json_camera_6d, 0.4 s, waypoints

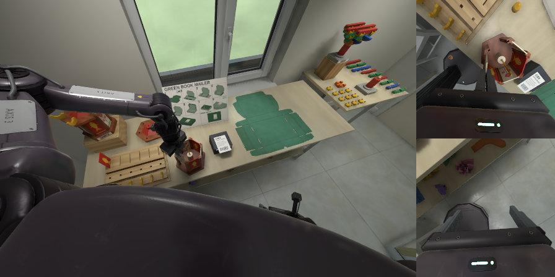R 293 314 608, 7 21 98, 97 19 -11, 110. L -143 66 660, 0 53 85, 55 -71 44, 2. Base. Camera 822, 0 -52 -85
{"right": {"position": [0.293, 0.314, 0.608], "rotation": [0.211, -0.960, 0.187, 0.975, 0.192, -0.113], "gripper": 0.110}, "left": {"position": [-0.143, 0.066, 0.660], "rotation": [-0.835, -0.465, 0.295, 0.550, -0.709, 0.440], "gripper": 0.002}, "base": [0.000, 0.000, 0.000]}

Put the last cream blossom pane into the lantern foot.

{"right": {"position": [0.293, 0.314, 0.608], "rotation": [0.211, -0.960, 0.187, 0.975, 0.192, -0.113], "gripper": 0.110}, "left": {"position": [-0.143, 0.100, 0.715], "rotation": [-0.835, -0.465, 0.295, 0.551, -0.711, 0.438], "gripper": 0.000}, "base": [0.000, 0.000, 0.000]}
